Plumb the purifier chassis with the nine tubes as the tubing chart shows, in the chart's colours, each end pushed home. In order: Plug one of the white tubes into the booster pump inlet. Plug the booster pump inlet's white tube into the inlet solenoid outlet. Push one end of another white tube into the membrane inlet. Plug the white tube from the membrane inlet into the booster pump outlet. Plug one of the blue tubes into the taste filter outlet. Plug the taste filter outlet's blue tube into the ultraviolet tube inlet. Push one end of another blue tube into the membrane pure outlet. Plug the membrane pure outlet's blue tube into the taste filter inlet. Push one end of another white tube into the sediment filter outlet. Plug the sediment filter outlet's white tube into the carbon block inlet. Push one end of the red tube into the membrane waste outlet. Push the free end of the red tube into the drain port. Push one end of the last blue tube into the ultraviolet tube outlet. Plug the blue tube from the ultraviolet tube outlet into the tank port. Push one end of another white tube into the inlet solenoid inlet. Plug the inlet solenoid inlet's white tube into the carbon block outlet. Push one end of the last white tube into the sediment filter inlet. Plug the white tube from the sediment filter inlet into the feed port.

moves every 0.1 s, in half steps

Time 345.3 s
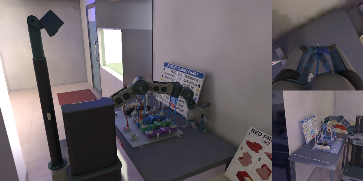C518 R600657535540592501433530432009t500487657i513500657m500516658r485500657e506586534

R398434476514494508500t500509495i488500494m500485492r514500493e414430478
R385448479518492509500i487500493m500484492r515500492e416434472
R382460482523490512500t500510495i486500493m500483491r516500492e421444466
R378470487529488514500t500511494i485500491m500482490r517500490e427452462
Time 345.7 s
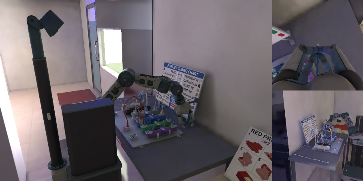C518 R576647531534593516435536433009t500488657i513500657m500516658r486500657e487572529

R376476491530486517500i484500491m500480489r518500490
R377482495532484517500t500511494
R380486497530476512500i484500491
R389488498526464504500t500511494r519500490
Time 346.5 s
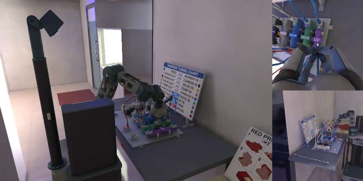C518 R536642531515585551492552415008t500489657i513500656m500516658r486500658e469563518

R461500501499422461500
R465500501498424458500
R465500501496426457500e487514490
R468500500497426455500
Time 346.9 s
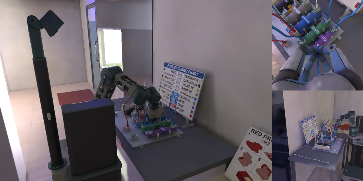C518 R528641532512582556554543427008t500489657i513500656m500516658r486500658e466564516

R470500501497426454500
R470502501496428453500e490494498
R470502501496428453500e492484503
R471500501496428451500e493486501
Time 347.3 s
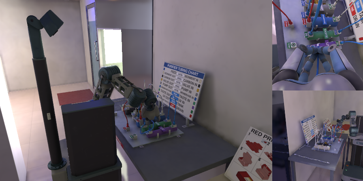C518 R521641532509580560594513468008t500489657i513500656m500516658r486500657e463564516

R471502501496430451500e493490501
R471502501496430451500e490492503
R471502501497430449500e490492503
R471502501497430449500e492490503
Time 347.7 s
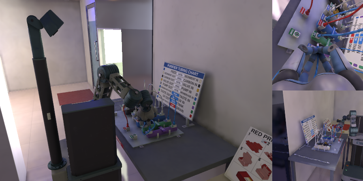C518 R515642532508578562595476519008t500489657i513500656m500516658r486500657e461562516

R470502499495430448500e488494504
R470504501496430446500e487494505
R469506502496432446500e487492505
R471506501496432446500e486492507
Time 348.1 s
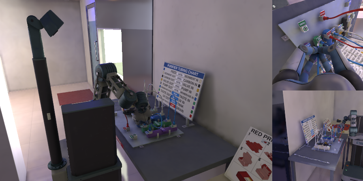C518 R508643532506577564558445560008t500489657i513500656m500516658r486500657e458560517

R470506501496432446500e486494507
R470510501496432446500e484494508
R468514500494434446500e483494510
R467518502494434446500e485492511
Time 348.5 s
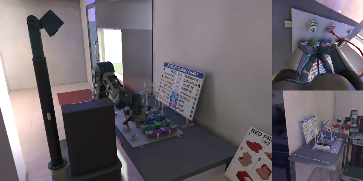C518 R502645532506576564497436577008t500489657i513500656m500516658r486500657e455559519

R469524502496434446500e491492511
R473532502495438448500e495494507
R480538501496448457500e499498502
R485536500495458465500e502502494
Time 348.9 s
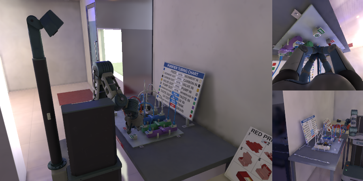C518 R496653533506576565446448566008t500489657i513500656m500516658r486500657e454558520

R494530500496472477500
R496522498496484488500
R498512499498492495500
R500502500
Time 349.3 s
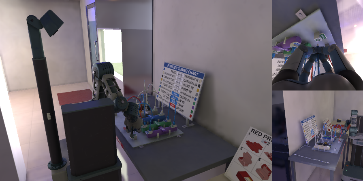C518 R496657533505576564434454560008t500489657i513500656m500516658r486500657e454559518

hold
hold
hold
R500504504496500500500
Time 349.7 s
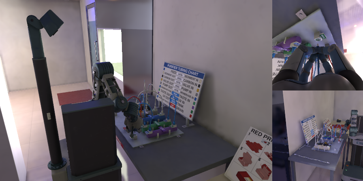C518 R496657533505577564434454560008t500489657i513500656m500516658r486500657e454559518

R499506508491500501500
R498508510491502501500
R500508506491502501500
R501508503491500501500
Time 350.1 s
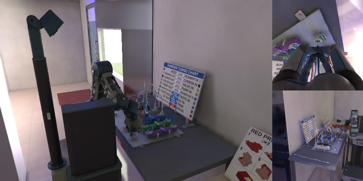C518 R495659534505581559435458563008t500489657i513500656m500516658r486500657e452558522

R499510502491500501500
R500512500
R500512500
R500510500
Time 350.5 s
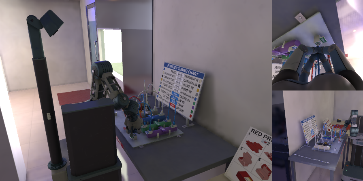C518 R496661534505583556435460564008t500489657i513500656m500516658r486500657e451558523

R500510500
R500512500
R500512500
R500512500
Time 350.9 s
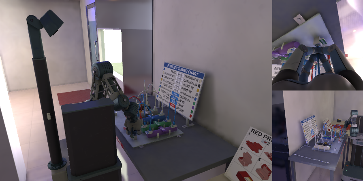C518 R495663535505582556435460564007t500489656i512500656m500516658r486500658e452559522

R500510500
R500500500
R500498500
hold
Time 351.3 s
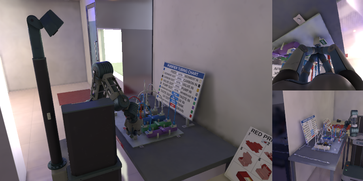C518 R495663535505583556435460564007t500489656i512500656m500516658r486500658e452559521

Rt500509495i486500492m500481490r517500490
Rt500505498i492500496m500488494r511500494
Rt500503499i495500498m500491496r508500496
hold
R501504498t500505498i493500497m500488495r510500495
R500510500t500506497i491500495m500487493r511500494
R500516500t500506497i490500495m500486493r513500494
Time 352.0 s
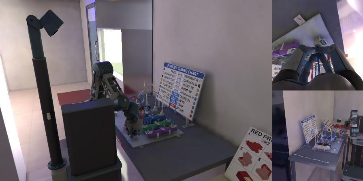C518 R495664534505582556435460564008t500489657i512500656m500516658r485500658e453559521

R500518500t500507496m500485492r513500493
R502516501499500502500t500507496i489500494m500483491r515500492
R502512501t500508496i488500494m500482491r516500492
R500514500t500509496i487500493m500481490r517500491
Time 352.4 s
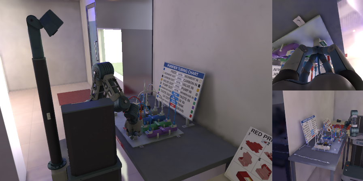C518 R495665534504582557434459564008t500490656i511500656m500516658r485500658e454560520

Rt500509495i486500492m500480489r518500490
hold
Ri487500493m500480490
R500500500500500500500t500508496m500481490r517500491
Rt500504497i492500495m500485492r513500493
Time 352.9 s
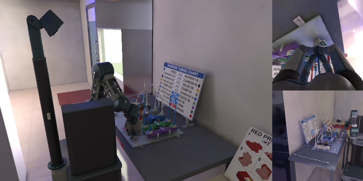C518 R495665534504582557434459563007t500490656i511500656m500516658r485500657e454560520

R500500500t500496500i501500499m500495496r503500497
R500498500497502501500t500491501i508500501m500503499r496500500
R500496500t500490502i509500502m500504499r494500500
R499488493500500500500t500492502i509500502m500504500r494500500
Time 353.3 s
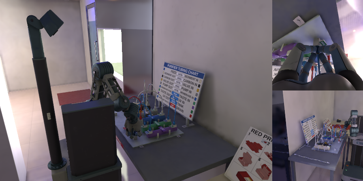C518 R495664534504583556435459564019t500481657i518500657m500519657r481500657e453559521

R498476484t500497501i505500501r496500500
R499452470499500502500i502500500m500501500r499500500
R500426459498504506500
R510418454486516518500i499500500
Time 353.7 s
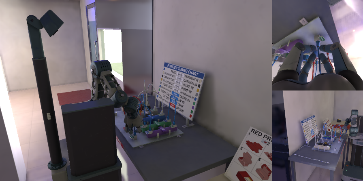C518 R495652527503584554438459567022t500479658i521500657m500521657r479500657e450557523

R527422455475528531500
R553434461466538529500
R576446466463542517500
R585450476461544499500
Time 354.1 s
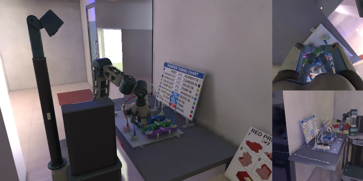C518 R508639518501595531467471590022t500479658i520500657m500521657r479500657e451555529

R583444486460544486500
R574432500464540472500
R563420510470536462500
R547410523476528453500
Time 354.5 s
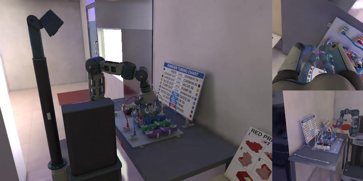C518 R523624518526596504492498600022t500479658i520500657m500521657r479500657e441554537

R533402535479520450500
R521400543485514453500
R515402547489508459500
R510416545494504472500
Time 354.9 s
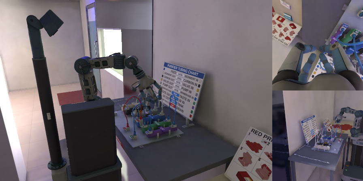C518 R529602527555583492502509600022t500480658i520500657m500521657r479500657e423555541

R509432542499502482500
R508454533
R504474523502500496500
R502490512
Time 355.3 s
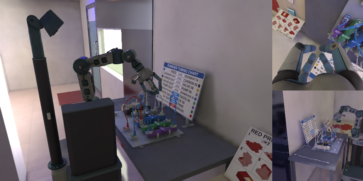C518 R530594533559580492503508600022t500480658i520500657m500521657r479500657e420555540

hold
R500500500
R500500500
hold
B503500500
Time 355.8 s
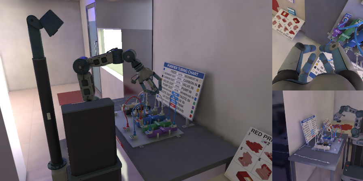C518 R530594533560580492503508600022t500480658i520500657m500521657r479500657e420555540

B509500500
B515500500
B521500500
B528500500
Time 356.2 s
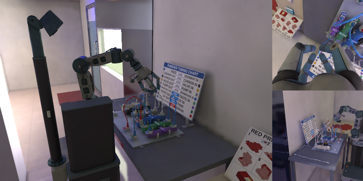C518 R527594540560580492503508600022t500480658i520500657m500521657r479500657e418555545

B534500500
B540500501
B545500501
B550500500
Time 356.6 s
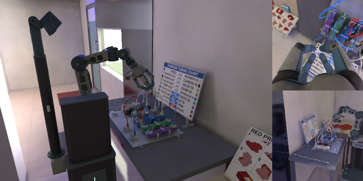C518 R519594557560580492503508600022t500480658i520500657m500521657r479500657e411555561

B555500500
B559500500
B562500500
B565500499
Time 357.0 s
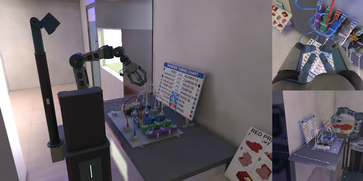C518 R508594581560580492503508600022t500480658i520500657m500521657r479500657e400555585

B568500499
B569500500
B570500500
B571500500
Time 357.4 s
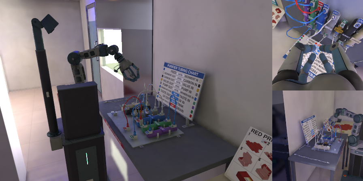C518 R496594609560580492504508600022t500480658i520500657m500521657r479500657e388555613

B571500499
B571500499
B569500500
B567500500
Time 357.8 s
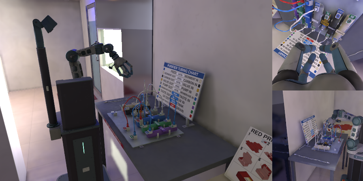C518 R483594638560580491504508600022t500480658i520500657m500521657r479500657e375555642

B565500500
B562500499
B558500500
B554500500
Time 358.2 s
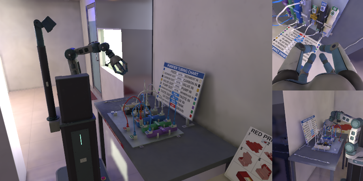C518 R472594663560580491504508600022t500480658i520500657m500521657r479500657e364555667

B549500500
B544500499
B539500500
B533500500
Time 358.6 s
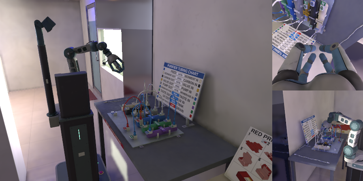C518 R464594680560580491504508600022t500480658i520500657m500521657r479500657e356555685

B527500500
B521500500
B515500500
B508500500
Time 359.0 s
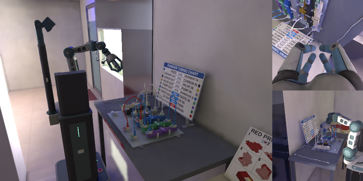C518 R461594688560580491504508600022t500480658i520500657m500521657r479500657e352555694

hold
hold
hold
hold
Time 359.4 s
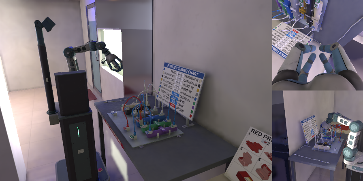C518 R461594688560580491504508600022t500480658i520500657m500521657r479500657e351555695

hold
hold
R499506513
R496514526504500501500
R490540537508500507500
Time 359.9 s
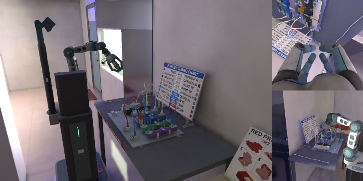C518 R461595690559580492504507600022t500480658i520500657m500521657r479500657e351555695

R484566541512498513500
R480584539514494525500
R478592534516492535500
R478594528517494543500
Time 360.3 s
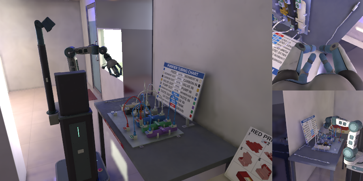C518 R456612699545589502500498600022t500480658i520500657m500521657r479500657e355555695

R479590526516498552500
R480586524514506557500
R482582523508512561500
R483582521501516563500
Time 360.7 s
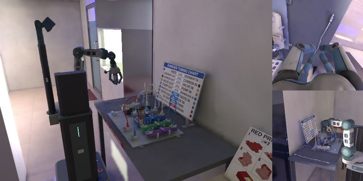C518 R450631705506599509507490599022t500480658i520500657m500521657r479500657e375555694

R484582519494520562500
R482582519487524559500
R479582515478524554500
R478582513470524548500
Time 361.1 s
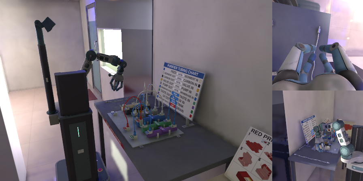C518 R445648708464593502525508597022t500480658i520500657m500521657r479500657e402563695

R477578510466526540500
R477568508467522530500
R480554503469516518500
R486536503478510511500
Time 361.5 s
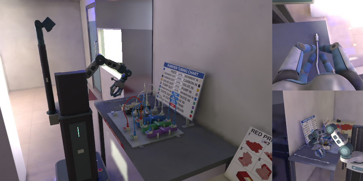C518 R440663709442581488535538586022t500480658i520500657m500521657r479500657e417574702

R491522501487506506500
R496510499493504501500
hold
hold
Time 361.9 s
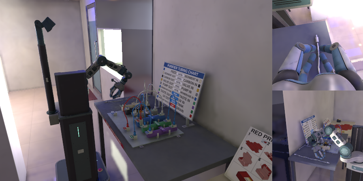C518 R438666709440578485537544582022t500480658i520500657m500521657r479500657e419576704

R494502500
R484504496499498502500
R471510493499496508500
R459516490497494514500
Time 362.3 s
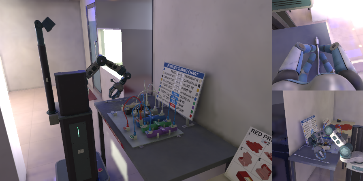C518 R435667709438577484534545582022t500480658i520500657m500521657r479500657e418575704

R455524488497494514500
R459528490496494509500
R473528493498498506500
R486528497
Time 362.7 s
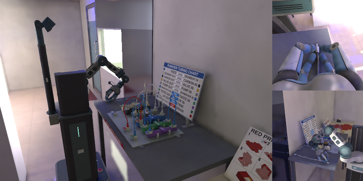C518 R427672706433571480528550582022t500480658i520500657m500521657r479500657e419577706

R494522498
R498514499
hold
Rm500501501
hold
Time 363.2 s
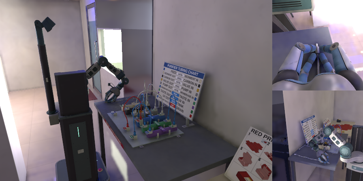C518 R426676706433571480528550582021t500480658i520500657m500519657r481500657e421578706

Rr498500501
Rt500506500i495500500m500497501r503500501
R500504500
Rt500506500i495500500m500496501r503500501
R500506500t500506500i495500500m500496501r504500501
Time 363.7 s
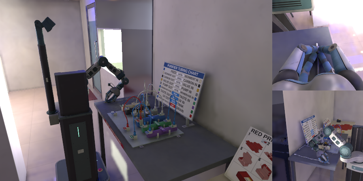C518 R426676706433571480528550582011t500486658i516500658m500515657r484500657e421578706

Rt500506499i495500500m500496500r504500500
R500506500t500506499i495500500m500501500r504500500
R498508499t500506500i495500500m500501500r505500500
Ri494500500r501500500
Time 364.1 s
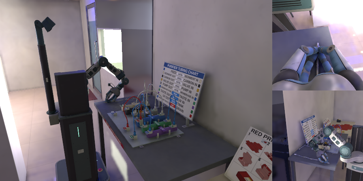C518 R426676706433571480528550582005t500490659i512500659m500514657r487500658e421578706

Rt500507499i493500499
Rt500502498i492500498
Ri490500498
Rt500508496i490500495m500496498r506500497
Rt500511496i487500493m500493497r509500496
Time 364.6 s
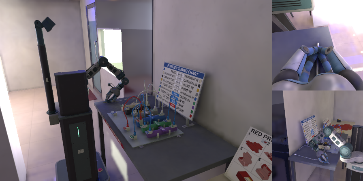C518 R426676706433571480528550582005t500490659i511500661m500514657r487500658e421578706

R500504500
R499492502
R497474501502498494500t500510495
R498446499506494474500m500492496
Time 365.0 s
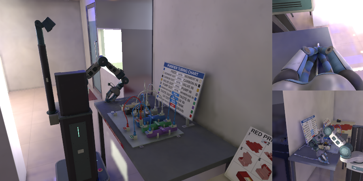C518 R426674706434572480528549583003t500492659i511500660m500514657r487500658e419576706

R498424499507488455500
R497414501501480444500
R503416503492476441500
R507432503485478446500
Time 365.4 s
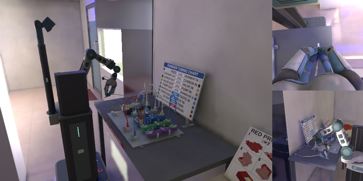C518 R427658706469592475534535587003t500492659i511500660m500514657r487500658e390559704

R510450502484484455500
R510468502489490468500
R507480503493494480500
R504492501496498490500
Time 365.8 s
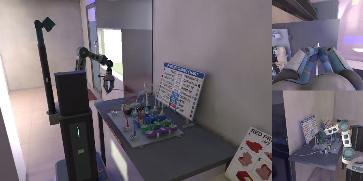C518 R430650706495594467535533588003t500492659i511500660m500514657r487500658e377556703

R502498501
hold
hold
hold
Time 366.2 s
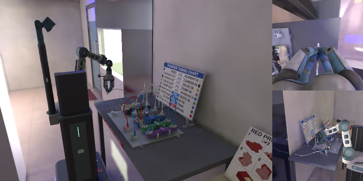C518 R430650706496594466536533587003t500492659i511500660m500514657r487500658e376556703

B499500500
B492500500
B481500500
B469500500
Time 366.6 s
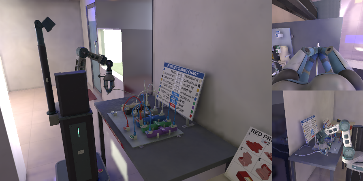C518 R431650703496594465536534587003t500492659i511500660m500514657r487500658e378556699

B459500500
B450500500
B443500500
B439500500
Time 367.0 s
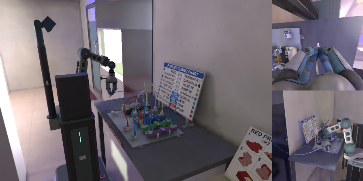C518 R440650683496594465536534587003t500492659i511500660m500514657r487500658e387556680

B437500500
B437500500
B440500500
B445500500
